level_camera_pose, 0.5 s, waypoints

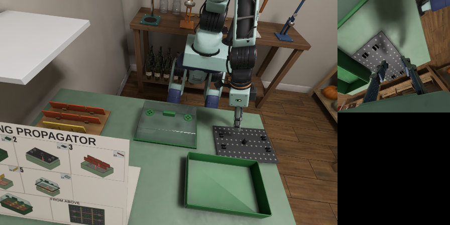R 323 506 402, 30 95 -13, 39 0 92, 50. Base. Camera 584, 5 76 65, 100 -7 0
R581626351530595487539500592050 B500500500

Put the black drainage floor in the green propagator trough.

R586621337530595487538501593050
